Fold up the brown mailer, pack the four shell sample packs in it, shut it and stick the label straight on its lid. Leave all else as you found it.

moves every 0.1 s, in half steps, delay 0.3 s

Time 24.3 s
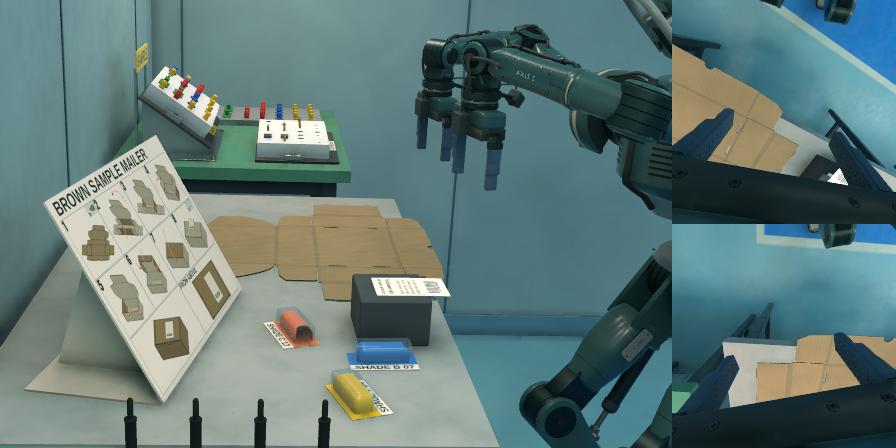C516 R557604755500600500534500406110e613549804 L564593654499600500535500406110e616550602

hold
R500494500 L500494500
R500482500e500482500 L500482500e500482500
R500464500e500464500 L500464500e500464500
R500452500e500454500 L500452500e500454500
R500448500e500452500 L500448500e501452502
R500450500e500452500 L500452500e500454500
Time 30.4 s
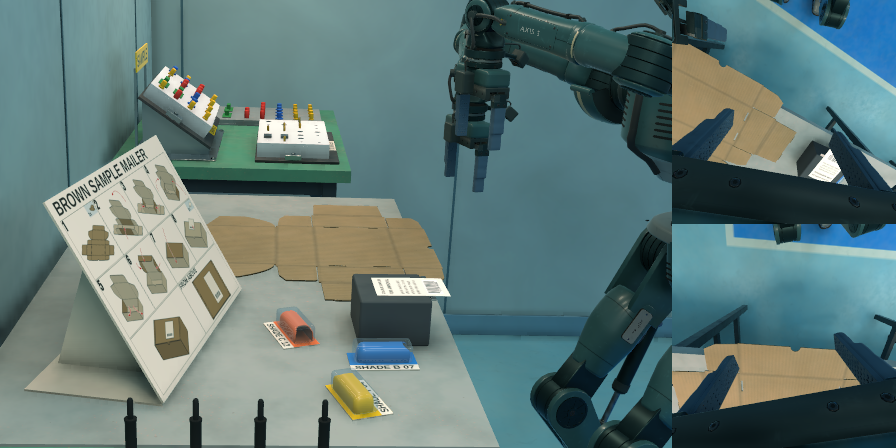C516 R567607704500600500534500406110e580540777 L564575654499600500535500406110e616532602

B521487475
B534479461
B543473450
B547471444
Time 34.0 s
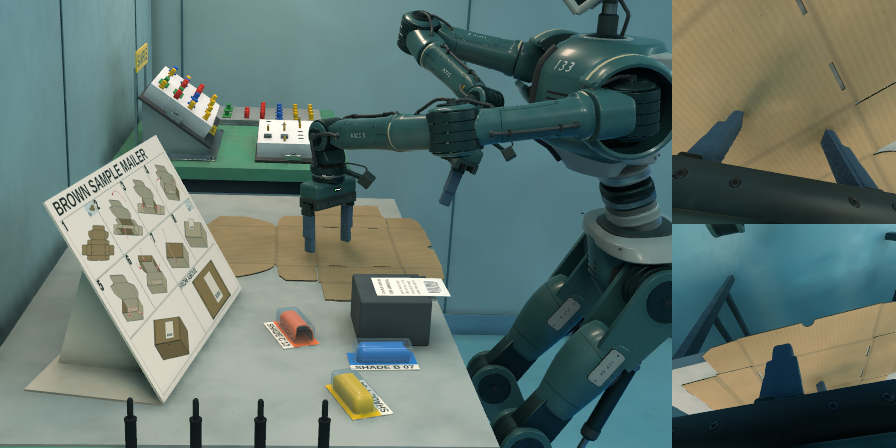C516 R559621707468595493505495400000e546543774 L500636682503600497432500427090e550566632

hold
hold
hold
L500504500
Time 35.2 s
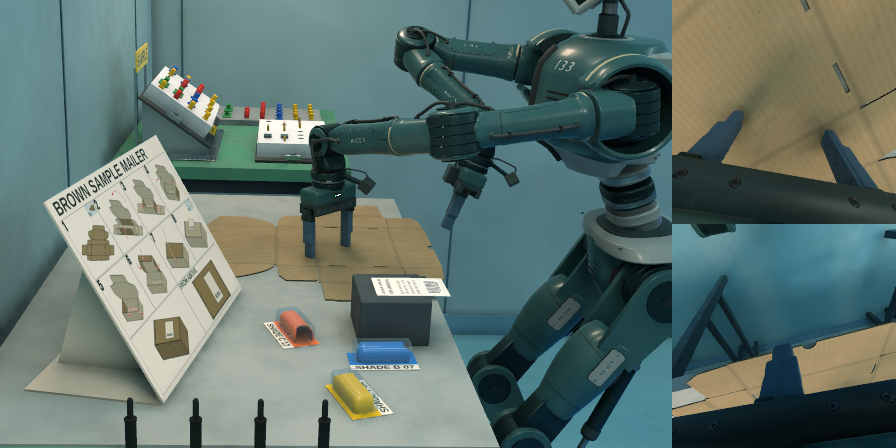C516 R560632705466594491506493400000e544550770 L500639682503600497432500427090e551568632

hold
hold
hold
hold
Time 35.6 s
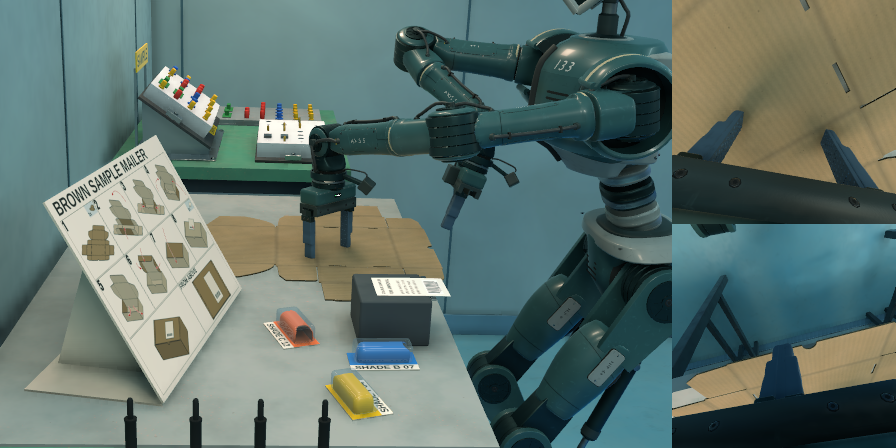C516 R560632706466594491506493400000e544550770 L500639682502600497432500427090e551568632

R498522501500502515500 L502510499
R494542500498504530500 L502520499
R495550497495504535500 L502522499
R493548498495504535500e500574452
R481544497495504535500e505580472
R468534496494502531500e509570495
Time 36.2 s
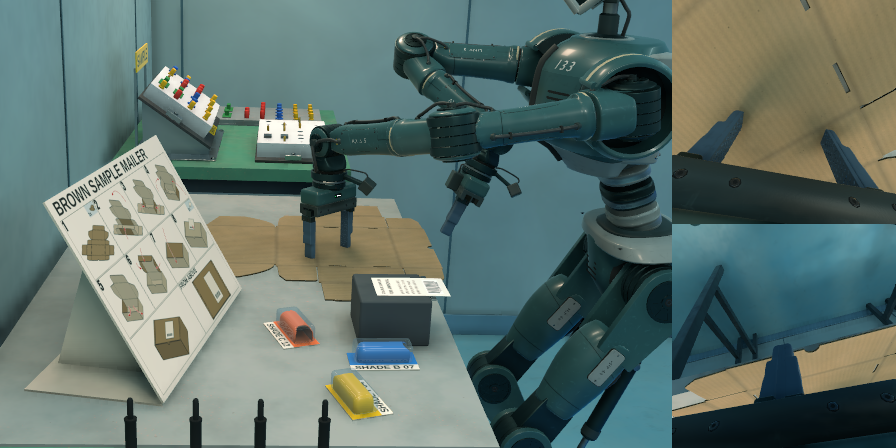C516 R559636706456589492505493400000e543555765 L500639682502600497432499427090e551568632

R466508497495502520500e506538515
R465482499e500498525
R463462500496500501500
R461450500494498500500
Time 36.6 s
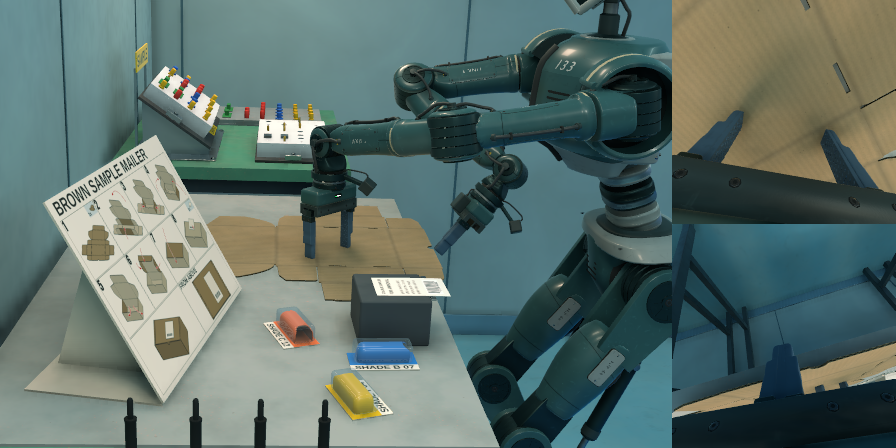C516 R556645705435575490505490401000e544570759 L500639682502600498432499427090e551568632

R456438499492500500500
R453434496492500500500e501440541
R443444497490500501500e505444542
R435460497490500501500e509456543
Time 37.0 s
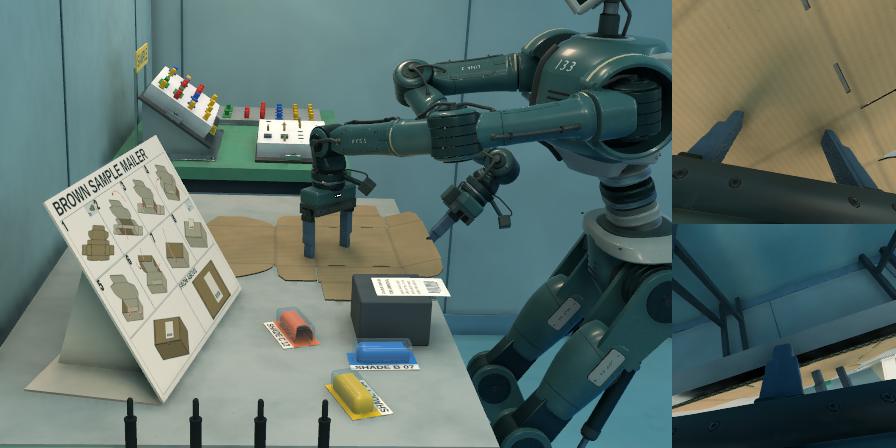C516 R549639705433573487505487401000e544566766 L500639682501600498433500426089e551568632

R425480497490502501500e509470543
R424502495492502500500
R431522496498500501500
R443534497504500501500
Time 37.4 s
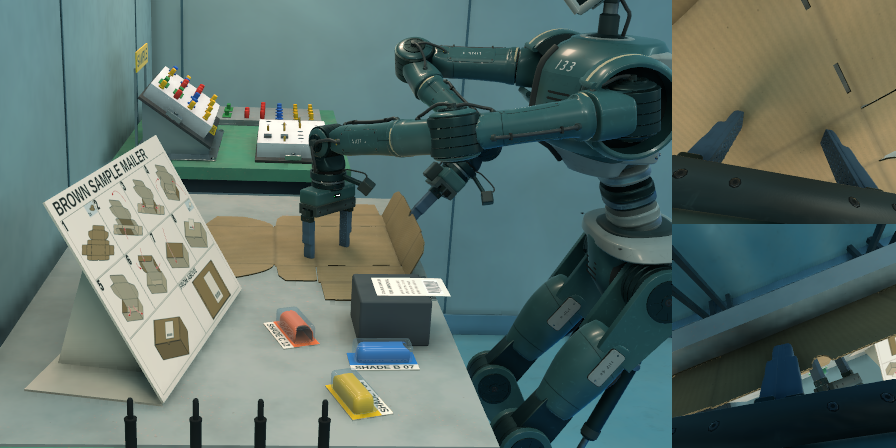C516 R538627704433572482505481402000e545556775 L500639682502600499433500426089e551568632

R467528499
hold
R494508502
hold
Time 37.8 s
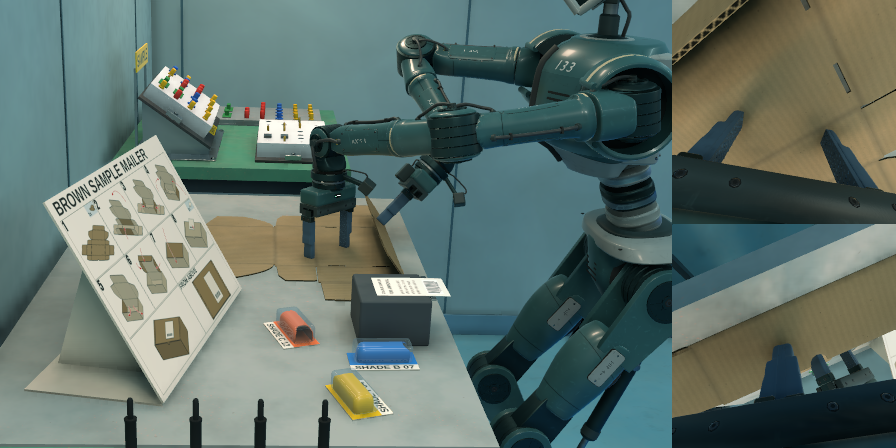C516 R525630704432571481504479402000e546556779 L500639682501600498433499426089e551568632

hold
hold
hold
R520488480493498496500e500494492
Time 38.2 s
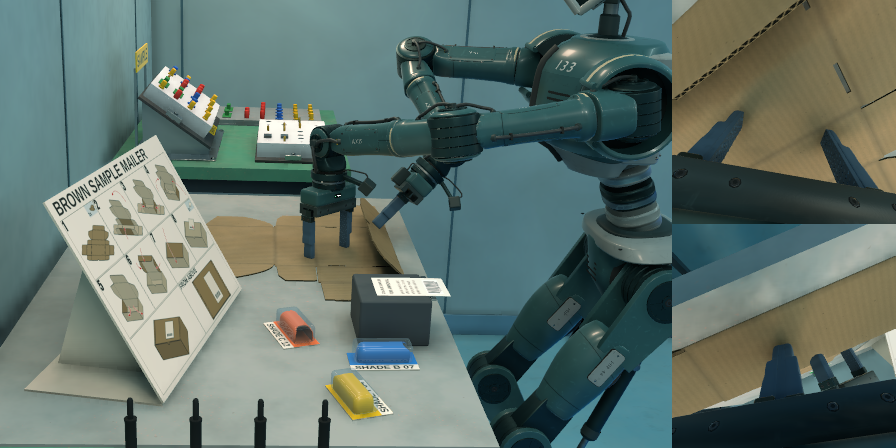C516 R524631704432571482504479402000e546556778 L500639682501600498433499426089e551568632

R546472463485496492500e497488490
R559476474490494486500
R555494506499494482500
R550510540506494478500
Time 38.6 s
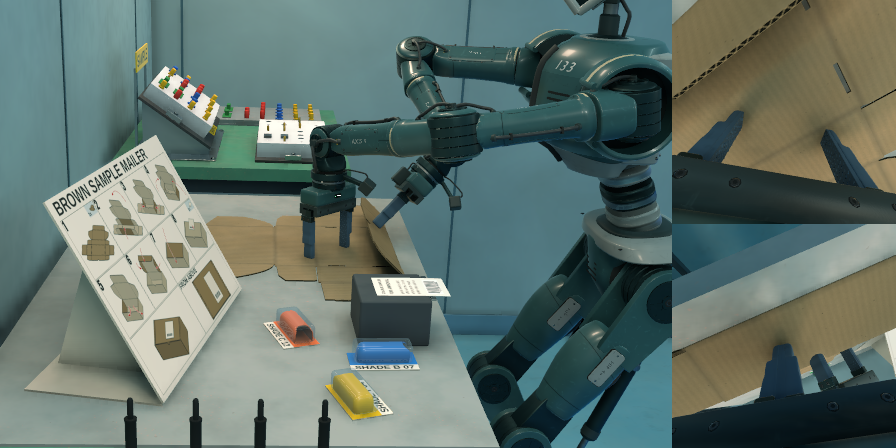C516 R525630703433571480504477403000e546556778 L500639682501600498433499426089e551568632

R544522565512494476500e518480551
R531522577512496476500e525474564
R517514580511496480500e534476572
R504510586510496483500e543476577
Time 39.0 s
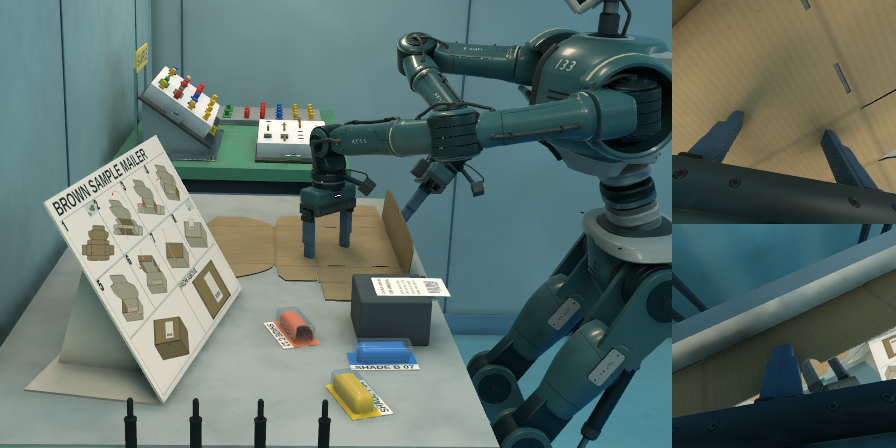C516 R537627703443579476506474404000e547554781 L500639682501600498433499426089e551568632

R498508585508498483500e554490585
R493506583505498486500e566510592
R490504577505498488500e568518585
R478502564503498489500e558510563
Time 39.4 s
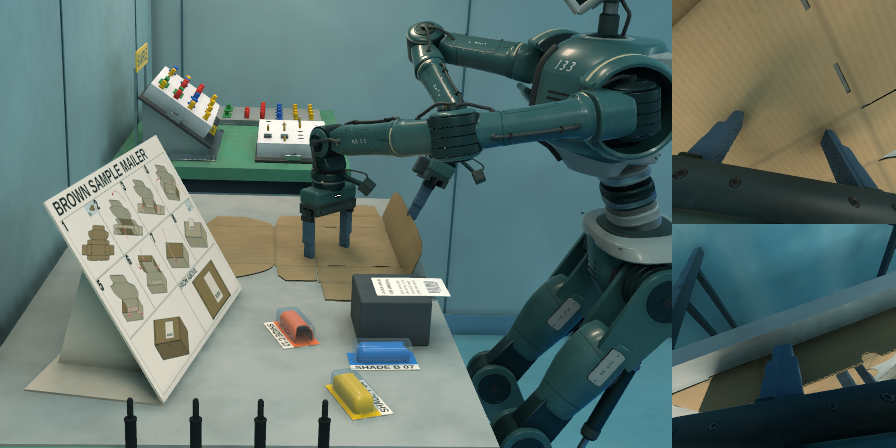C516 R542631720456588481506482402000e554549797 L500639682501600498433499426090e551568632

R464500543498498492500e541504539
R450498522495500495500e522506519
R439496506493500498500e505506505
R435494488491500498500
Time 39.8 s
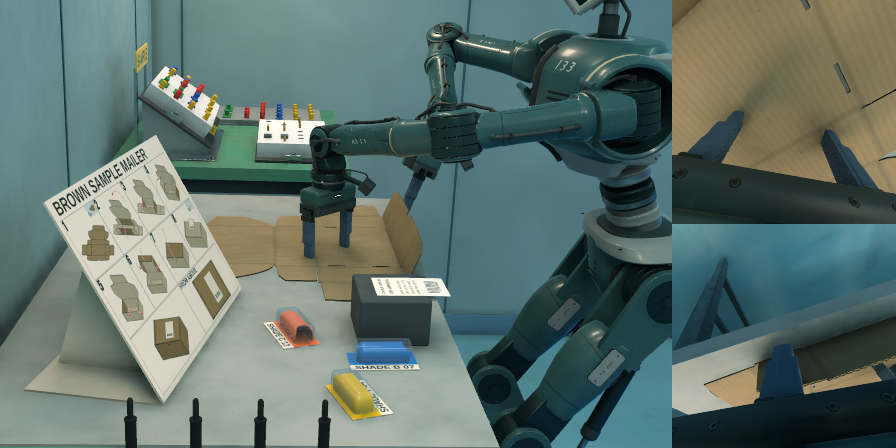C516 R540632737465592483506484401000e568551815 L500639682501600498433499426090e551568632

R439494475490500501500
R450494462488500501500
R461494448489500499500
R476496440493500496500
